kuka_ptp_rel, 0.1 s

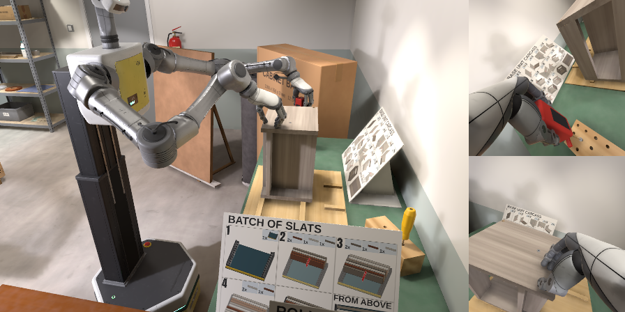R joints 59 43 -46 115 45 -81 80, 683 -70 1076, 4 35 -93, 100 -3 3, 24, tips 15 31 134, 24 70 136, 7 71 135, -11 71 131. L joints 51 54 -33 73 77 -62 -19, 786 405 964, 7 0 -100, -82 57 -6, 36, tips 12 -10 136, 25 -61 136, 4 -63 138, -12 -53 132. Torso joints 862. Base. Camera 807 -1200 1509, -20 87 -45, 98 21 -3

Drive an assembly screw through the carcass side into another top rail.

R: GRIP(23.7)
L: PTP_REL {A1 -0.11, A2 -0.01, A3 0.01, A4 0.05, A5 -0.03, A6 0.07, A7 -0.01}
L: GRIP(20.6)
